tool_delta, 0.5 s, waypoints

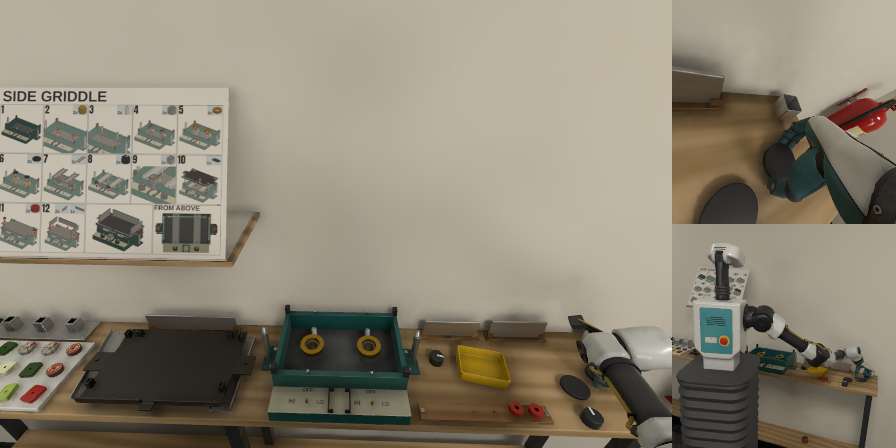R 637 663 453, 0 100 0, 73 0 68, 51, tips 15 13 124, 23 79 125, 6 80 125, -9 40 58, -21 39 53. Base. Head -13 28. Camera 680, 0 49 87, 100 0 0

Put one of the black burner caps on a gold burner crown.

R566430442499500501485t501515498i499491499m500493499r499503498l500501499 B500500500
